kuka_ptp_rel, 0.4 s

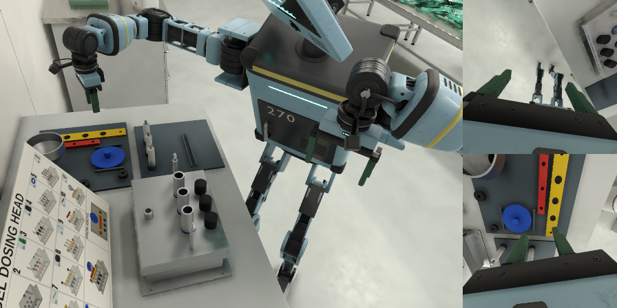R joints 117 97 -84 101 92 -96 30, 362 -591 972, 1 1 -100, -43 -90 -1, 49. L joints 142 45 -82 122 120 -102 82, 361 175 1122, -1 0 -100, 0 -100 0, 110. Torso joints 408. Base. Camera 964 227 1612, -67 -34 -65, -51 85 8

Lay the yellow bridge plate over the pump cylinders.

R: PTP_REL {A1 0.77, A2 7.16, A3 -12.96, A4 4.20, A5 -3.12, A6 11.54, A7 12.34}
R: GRIP(51.9)
L: PTP_REL {A1 -0.08, A2 0.02, A3 -0.05, A4 -0.01, A5 -0.07, A6 0.04, A7 -0.06}
